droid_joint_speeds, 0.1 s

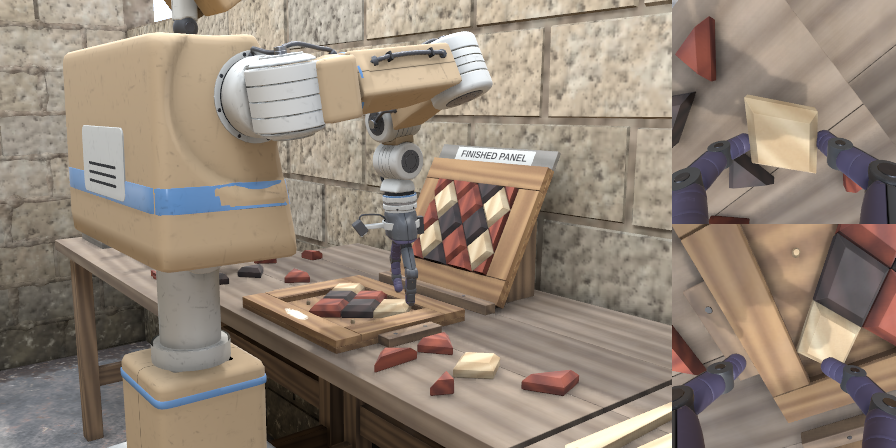R joints 100 3 -113 94 -68 4 116, 377 -87 148, 6 -1 -100, 43 90 1, 65, tips 0 -41 146, 0 40 147. L joints 104 72 -120 100 -72 1 -12, 322 494 135, 0 0 -100, 64 77 0, 52, tips 0 34 146, 0 -35 146. Torso joints 539. Base. Camera -424 -1027 487, 56 81 -17, 82 -57 -1

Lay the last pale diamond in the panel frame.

[0.15, 0.90, -0.23, 0.79, 0.18, -0.17, -1.38, 0.49, 0.000, 0.000, 0.000, 0.000, 0.000, 0.000, -0.10, -0.29, 0.22, 0.73, -0.10, -0.14, 1.01, 0.70, 0.000, 0.000, 0.000, 0.000, 0.000, 0.000, 0.000, 0.000, 0.000, 0.00]
